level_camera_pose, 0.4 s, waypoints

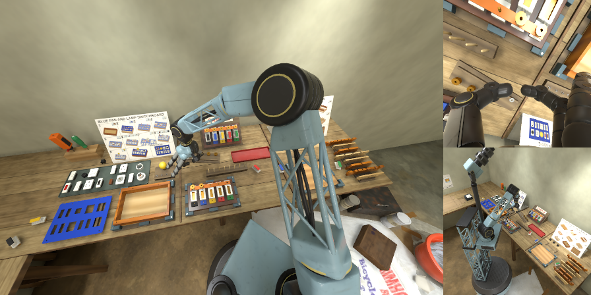R -177 741 459, -2 100 -6, -85 -5 -53, 14, tips 0 -20 157, 30 117 163, 0 17 159, -30 124 157. Base. Head 35 52. Camera 863, 0 79 61, 100 0 0
R456685365498600494415495447014t500500500i500500500m500500500r500500500 B500500500 E500500

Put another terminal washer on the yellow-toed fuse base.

R444689387500600500401500484018t500498501i500507494m500503501 E499500
